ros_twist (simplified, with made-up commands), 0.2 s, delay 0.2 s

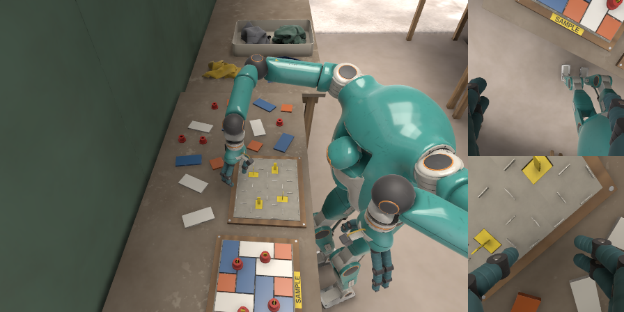R 487 -137 98, 3 8 -100, 87 48 6, 62, tips 0 -40 146, 12 39 146, -12 39 147. L 321 346 285, 0 0 -100, 0 -100 0, 126, tips 0 75 145, 12 -74 147, -12 -74 147. Base. Camera 676 599 995, -17 -67 -72, -95 29 -5

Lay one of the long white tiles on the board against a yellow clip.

right_twist: {linear: {x: 0.000, y: 0.000, z: 0.000}, angular: {x: 0.00, y: 0.00, z: 0.00}}
right_gripper: {position: 0.063}
right_thumb: {thumb_x: 0.000, thumb_y: 0.000, thumb_z: 0.000}
right_index: {index_x: 0.000, index_y: 0.000, index_z: 0.000}
right_middle: {middle_x: 0.000, middle_y: 0.000, middle_z: 0.000}
left_twist: {linear: {x: 0.000, y: 0.000, z: 0.000}, angular: {x: 0.00, y: 0.00, z: 0.00}}
left_gripper: {position: 0.126}
left_thumb: {thumb_x: 0.000, thumb_y: 0.000, thumb_z: 0.000}
left_index: {index_x: 0.000, index_y: 0.000, index_z: 0.000}
left_middle: {middle_x: 0.000, middle_y: 0.000, middle_z: 0.000}
cmd_vel: {linear: {x: 0.177, y: 0.077}, angular: {z: -0.01}}
